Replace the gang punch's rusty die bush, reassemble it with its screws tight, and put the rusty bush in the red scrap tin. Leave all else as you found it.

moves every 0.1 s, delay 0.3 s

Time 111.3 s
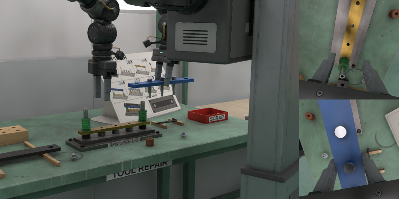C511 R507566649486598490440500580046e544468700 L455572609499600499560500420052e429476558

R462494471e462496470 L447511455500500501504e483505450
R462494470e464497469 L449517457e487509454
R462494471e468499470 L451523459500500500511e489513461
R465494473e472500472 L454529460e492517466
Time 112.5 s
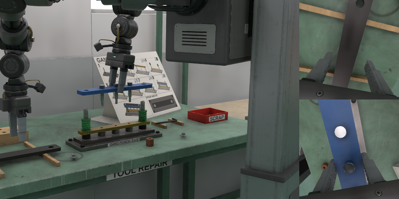C511 R470569622486599490440500580046e511473673 L401595564500600499559499420063e416489517

R502506500e499505499
R502501500e500502500
Re499499499
hold
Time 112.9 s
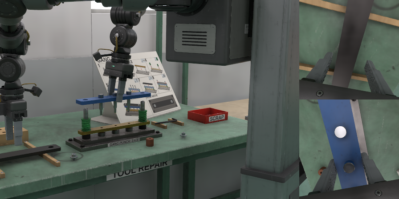C511 R470576622486598489440500580046e510478673 L401596563499600499559500420063e416489517

hold
hold
hold
L501499500
R502495500 L501499501
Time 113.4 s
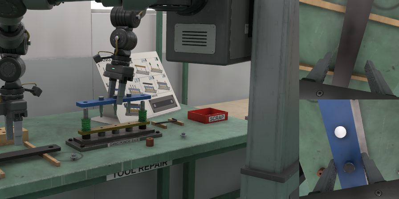C511 R470577622486598490440500580046e510478673 L401596563499600499559500420063e416489517

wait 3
R500499500
R500502500 L501499499
R501505499
R501504499
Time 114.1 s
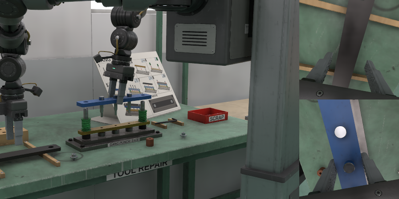C511 R470577622486598489440500580046e510478673 L401596564499600499559500420063e416489517

R501506499e499502499
R501508500
R501510500
R501511500
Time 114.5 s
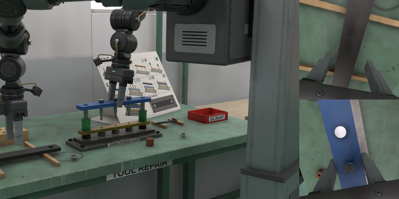C511 R470581622486598489440500580046e510481673 L401596564499600499559500420063e416489517

R501509500
R501507500
R501501500
hold
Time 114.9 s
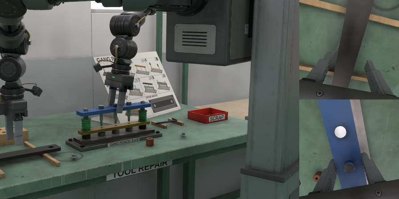C511 R470586622486598489440500580046e509485672 L401596564499600499559500420063e416489517

hold
L498508498501500500500
L495516497
L494523495
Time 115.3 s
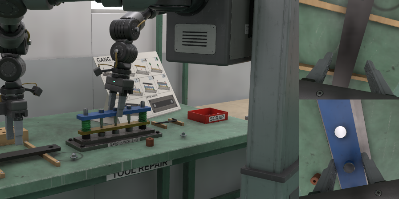C511 R470588622486598490440500580046e509486672 L401596564499600499559500420063e416489517

L495523497
L498521498
L500517499
L501510499
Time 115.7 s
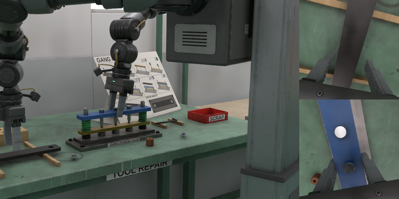C511 R470588622486598489440500580046e509486672 L399602562500600500560500420063e417495518

hold
hold
L501499500500499500500
hold
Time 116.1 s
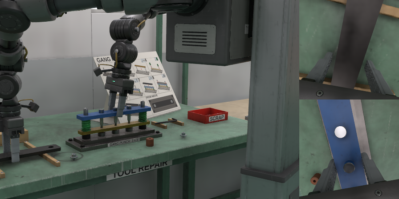C511 R470588622486598489440500580046e509486672 L398608562499600500559500420063e417498519

hold
R500501500500500500518
hold
hold
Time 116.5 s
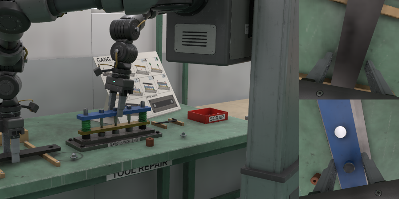C511 R470588622486598489440500580046e509486672 L398608562500600500560500420063e417499519

R501500500
R501495500 L500500500500500500460
R501485500 L500500500500500500460
R501473500 L500495500500500500460
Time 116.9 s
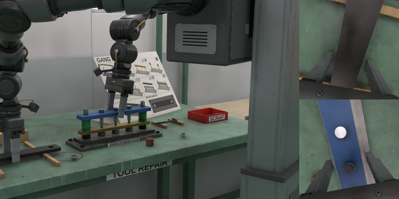C511 R470588622486598489440500580064e509487672 L398608562499600500560500420063e417499519

R502462500500498500500e504468503 L500488500e499489498
R509463502500487500493 L500478500500500500460e498481497
R519473505500471500500 L500466501501500501490
R530486509500455500484 L502454502500500501490
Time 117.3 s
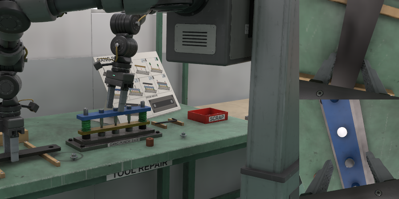C511 R470579622486598489440500580064e510480673 L398607562500600499560500420046e417498519

R537494511500445500500 L505450504500500500490
R539497513500441500490e514486512 L508452507
R539499513500439500500e511485508 L512459509
R538499513500439500492e508484504 L517465514
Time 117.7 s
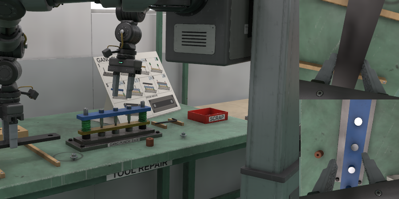C511 R480572625493598484408499538048e516471679 L399593562499600500560500420046e416487516

R539499513500438499500e505487501 L523469518
R539499515500439499500e503485498 L531475525
R539499516500439500500e502490498 L539482532
R538501515500438500500e501498500 L546489538
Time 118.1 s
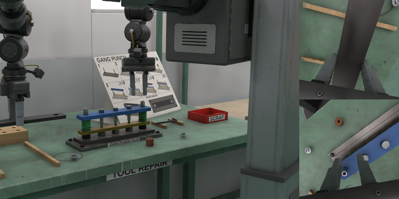C511 R495572630507598484410500457030e520465681 L405580567499600500560500420046e417479516

R534504512500438500500 L549493540
R529510508500439500500e491509494 L552496541
R524515504500440500500e487518492 L551496541501501499500
R521520500500439499500 L552497542
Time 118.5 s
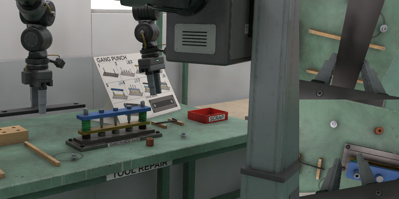C511 R509572636517598495472500404030e520464681 L421575581499600499561500420046e418477528

R519523499500438500500 L553497542e519503550
R518524498500438500500e483534487 L553497542e523503551
R517524497500439500500e486539489 L552496542e525502549
R516525495500438500500 L550496540e527503546
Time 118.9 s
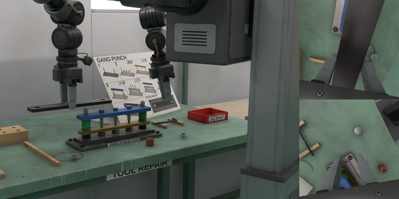C511 R517579637515598509552499415030e514471676 L441576598499600500560500420046e424478547

R515524496500439501500 L547496537e529502543
R516524494500439500500 L540497531e525503535
R515523494500440500500 L533497526e522502528
R514521494500446500500e500534494 L524499519e516502521
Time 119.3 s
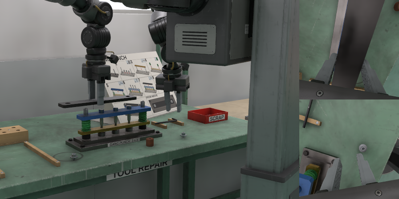C511 R523589636504598517598500481030e509486672 L460575614499600500560500420046e434480566

R511517495500458500500e502526497 L514503511e510504513
R507510497501472500500e502517499 L506503505500500499500e506503504
Re502509501 Le502502500
R501501499500497500500
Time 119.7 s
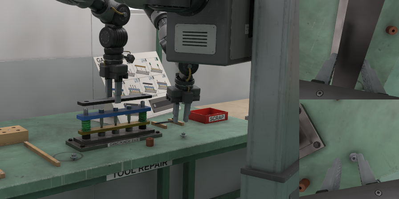C511 R529598634491598515586500552030e508499669 L471576622499600500560500420046e442482575

L501496499
R501500499
hold
hold
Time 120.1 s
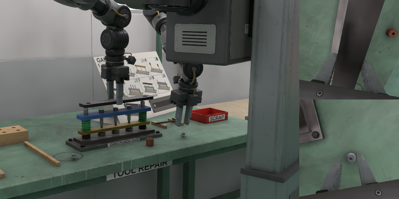C511 R529599633490598514579499561030e509501670 L470577622500600500560500420046e442483575

L500501499
L500506499501501500500
L500509499
L501508500
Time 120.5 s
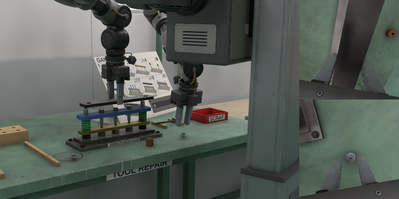C511 R529599633490598514579499561030e509501670 L471578622500600500560500420046e442483576

L501509500
hold
hold
L501504500
